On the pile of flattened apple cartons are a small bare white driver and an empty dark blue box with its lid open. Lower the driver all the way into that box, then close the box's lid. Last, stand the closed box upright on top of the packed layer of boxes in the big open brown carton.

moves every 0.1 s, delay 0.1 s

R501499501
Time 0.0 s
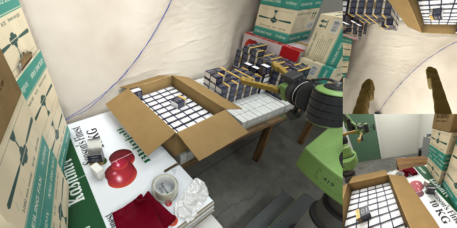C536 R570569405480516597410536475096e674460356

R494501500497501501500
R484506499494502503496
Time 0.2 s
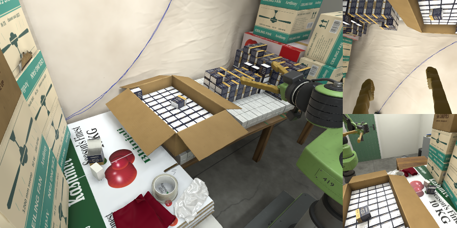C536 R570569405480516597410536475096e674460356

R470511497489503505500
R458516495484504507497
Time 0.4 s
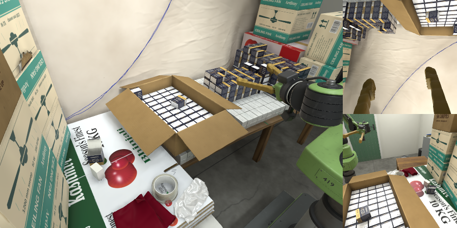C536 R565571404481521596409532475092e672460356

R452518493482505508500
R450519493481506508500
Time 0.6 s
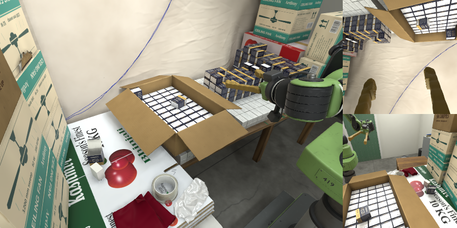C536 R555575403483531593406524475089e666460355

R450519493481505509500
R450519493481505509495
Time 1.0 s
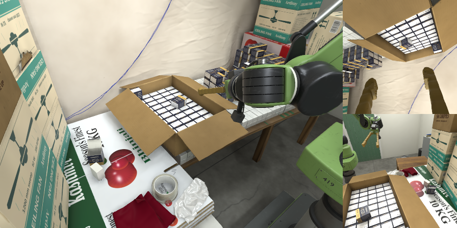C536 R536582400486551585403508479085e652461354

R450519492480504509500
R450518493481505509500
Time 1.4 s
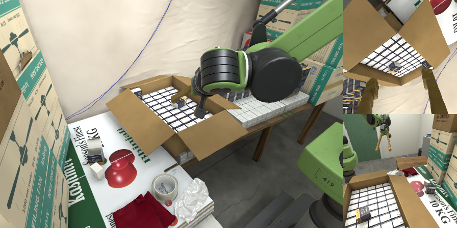C536 R511592395485573567401490489081e638464355

R450518492480507507500
R449518492480508506496
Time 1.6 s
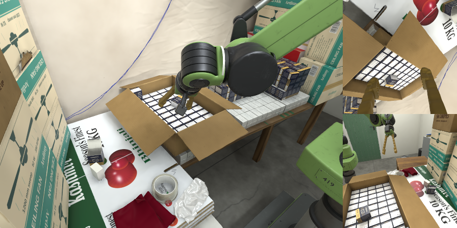C536 R500596393484580557401484496076e631466356

R450518492480508505500
R450518492480508505500
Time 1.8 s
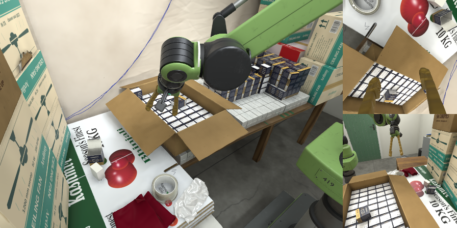C536 R489600391485587546402480505072e623469357

R449518492480508505500
R450518492480509505495
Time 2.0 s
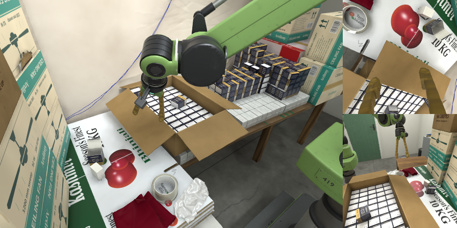C536 R478604389485593534403479515072e614472359

R450518492480509505500
R450519492480509505496
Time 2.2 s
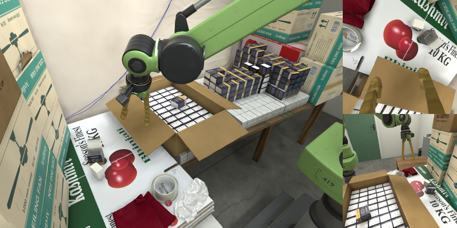C536 R467608387484596522405479524067e605477362

R450522492480509506500
R452524492480509506500
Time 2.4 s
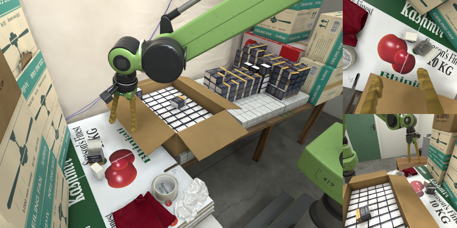C536 R456613385482598509408480534064e597483365

R455527493479509505500
R456531493479509504500
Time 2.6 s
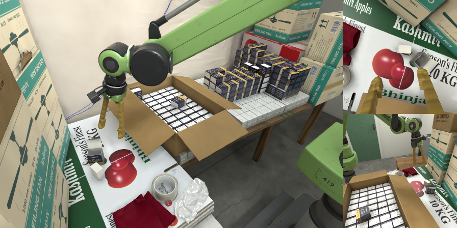C536 R446618383479598496411483543064e589489368

R459534494480509502500
R463535493481508502500
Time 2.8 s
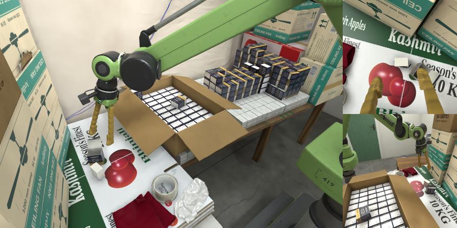C536 R437625382477596483415488551064e580497372

R470533495484507502500
R479526496488505501500
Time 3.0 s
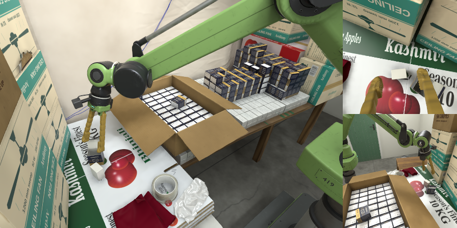C536 R429633380475593472418495557064e572507375

R489515498492503501500
R496506500
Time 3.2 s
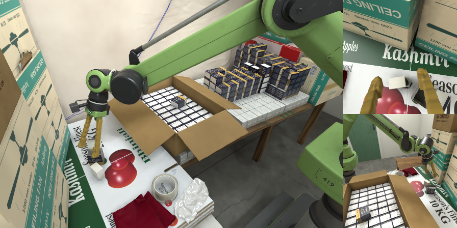C536 R425638379474591466420499560064e567514377

hold
hold
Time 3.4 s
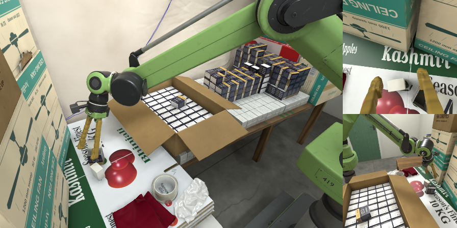C536 R425639379473590465421500561064e566516378

hold
hold
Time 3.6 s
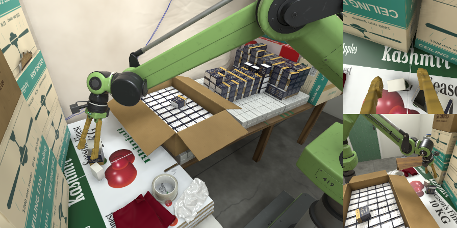C536 R425639379473590465420500561064e566516378

hold
R501498501
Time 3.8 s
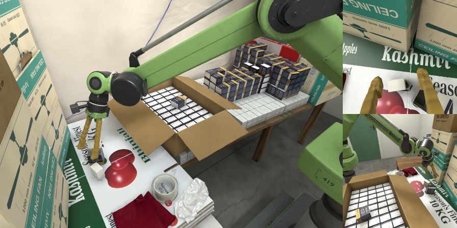C536 R425639379473590465420500561064e566516378

hold
R501498501
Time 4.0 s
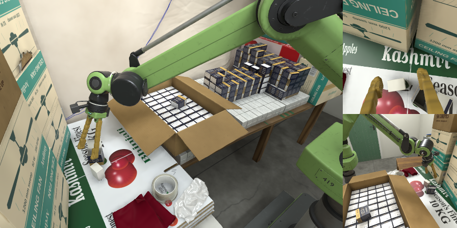C536 R425639379473590465420500561064e566516378

hold
hold
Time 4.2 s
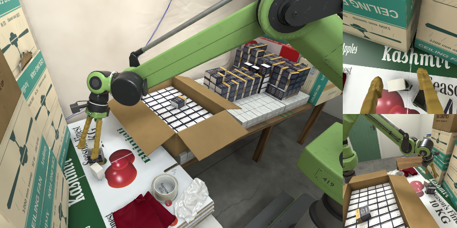C536 R425639379473590465420500561064e566515378

R505508500500501500495
R508518498500503500490
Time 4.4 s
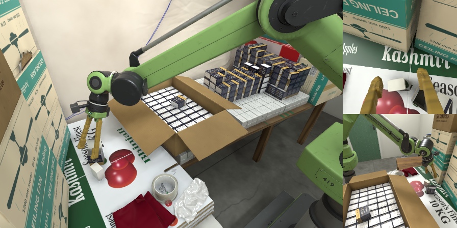C536 R425639379473590465420500561064e566515378

R510526497500504500500
R510528497500503499500
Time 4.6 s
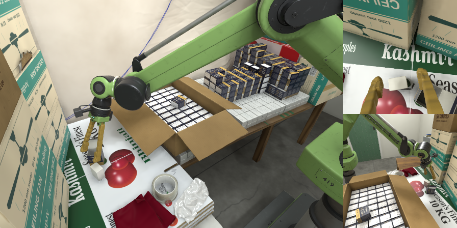C536 R427644379472590466422500563061e566516378

R507527499
R503524500
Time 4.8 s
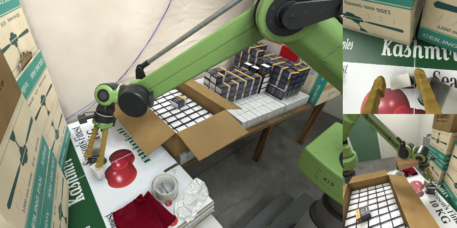C536 R429651378472590466423500564054e565517378

R501519501
R501515501
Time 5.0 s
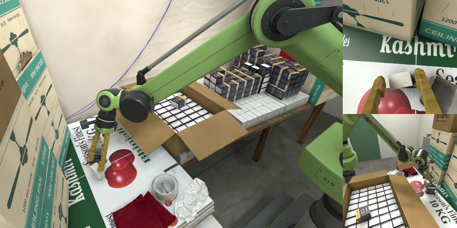C536 R429656378472590466423500564054e564520378

R501508500
hold
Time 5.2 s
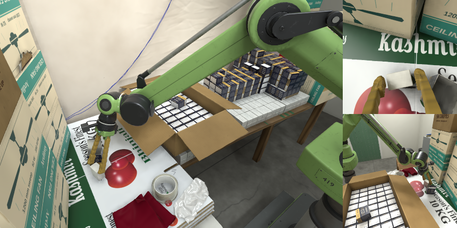C536 R429658378472590466423500564054e562522379

hold
R500499501501500500484
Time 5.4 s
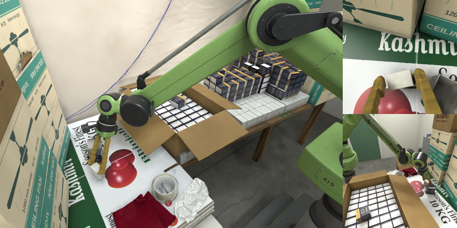C536 R429659378472590466423500564054e562522379

hold
hold
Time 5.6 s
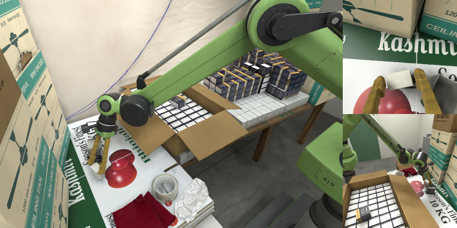C536 R429659378472590467423500564054e562522378

hold
hold
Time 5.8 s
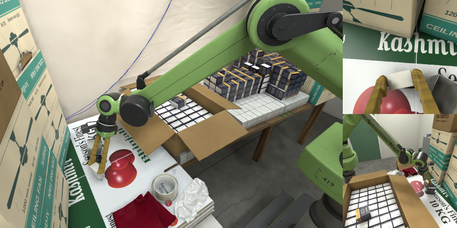C536 R429659378472590467423500564045e562522378

hold
hold
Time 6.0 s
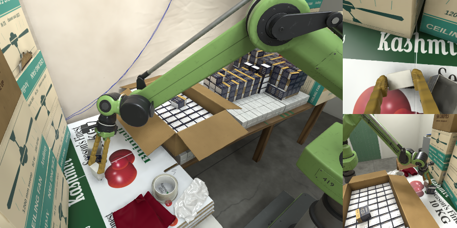C536 R429659378472590467423500564044e562522378

hold
hold
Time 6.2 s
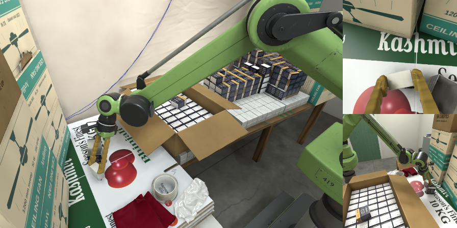C536 R429659378472590467423500564044e562522378

hold
R502488496
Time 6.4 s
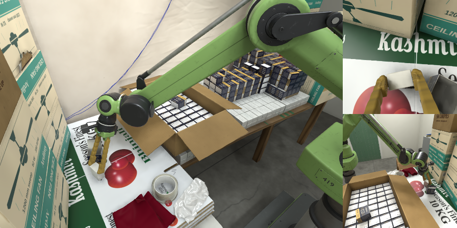C536 R429659378472590467423500564044e562522378

R504476492499501500500
R504467492500507500500
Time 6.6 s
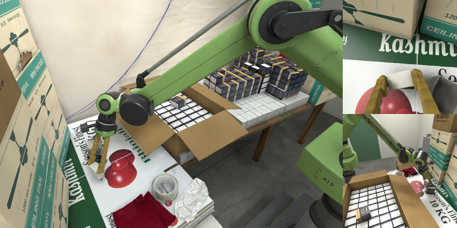C536 R429658377472590467423500564044e563521378

R501465497500514501500
R498466503500522501500
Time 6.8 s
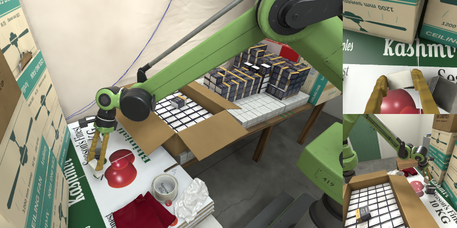C536 R430649375470590469428500569044e566516376

R497469510499529500500
R495473515499533500500
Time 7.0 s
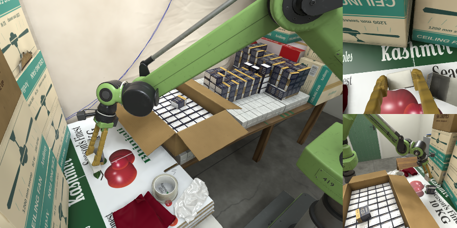C536 R429642376465590475442500581044e570510374

R495476517500534501500
R495483515501534501500
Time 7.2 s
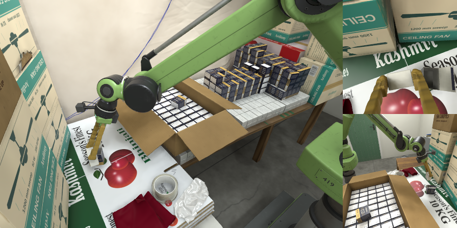C536 R428637380460590484464501593044e573505373

R496489513500534501500
R496494512500533500500
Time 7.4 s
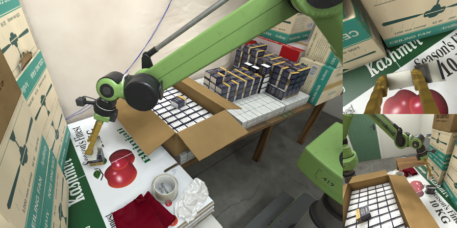C536 R427634382457590492482501598044e575503371

R497495512500533500500
R498497511500534500500
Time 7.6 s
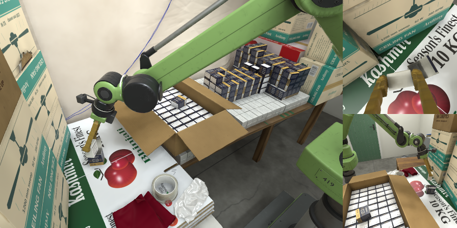C536 R426633385457590505512501599044e575502369

R498498511500534500500
R498498512500534500500
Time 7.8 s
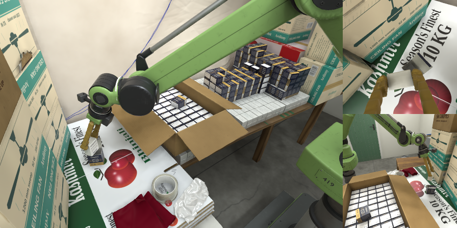C536 R425632387460590515537501593044e575502367

R497499512500534500500
R498500513501534500500
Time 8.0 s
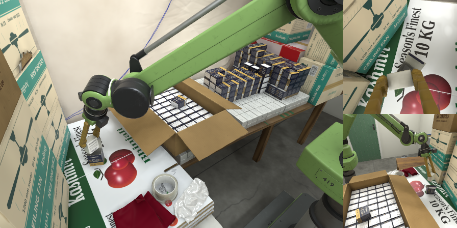C536 R425632390465590525559501581044e573504365

R498500513501533500500
R498500512500533500500
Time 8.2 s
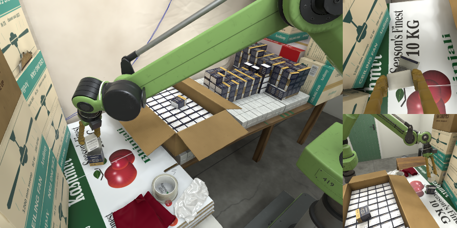C536 R424632392470590531573500569044e570508364

R498500512500532500500
R498500510500527500500
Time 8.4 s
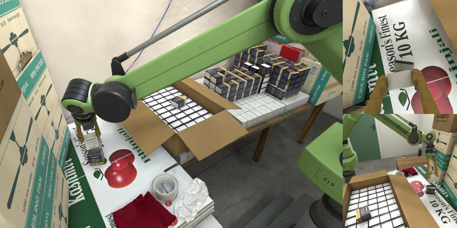C536 R423633395481590539590500544044e566512363

R500499507500520500500
R500499504500510500500
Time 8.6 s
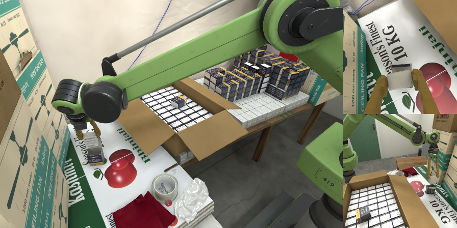C536 R423633397487590541595500530044e563517363

hold
hold
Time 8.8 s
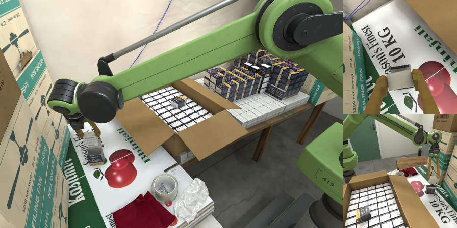C536 R423633397491590543598500521044e562520363

hold
R501509500500502500500
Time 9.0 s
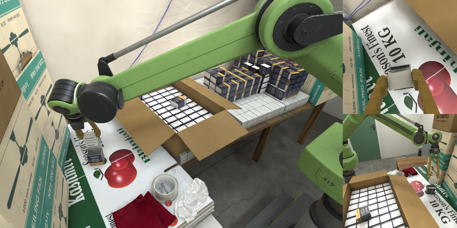C536 R423633397491590543598500521044e561520363

R501518500500503500500
R500520500500503500500
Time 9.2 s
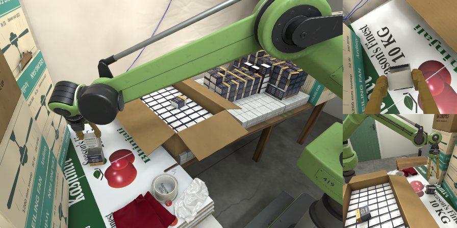C536 R423635397492590543598500519044e561521363

R501515500
R500513500
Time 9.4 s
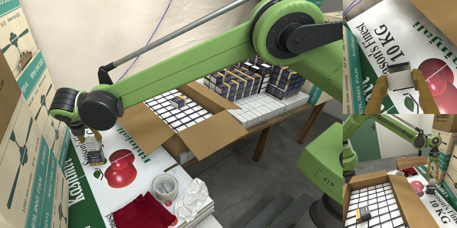C536 R423639397492590543598500518044e559523363

R500513500
R501516500
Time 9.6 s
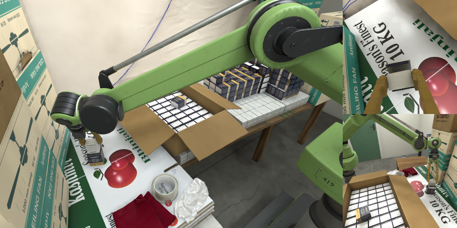C536 R423642397493590543598500517044e558525363

R501521501
R500522501
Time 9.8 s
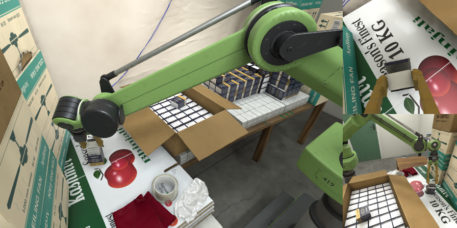C536 R423647397493590543598500517044e557527363

R500519500
R501511500
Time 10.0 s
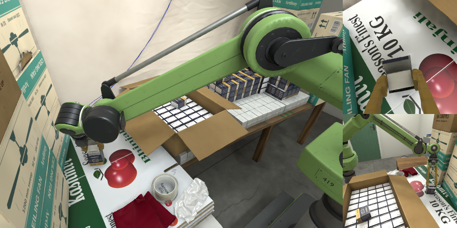C536 R423652397493590543598500517044e556530363

hold
hold
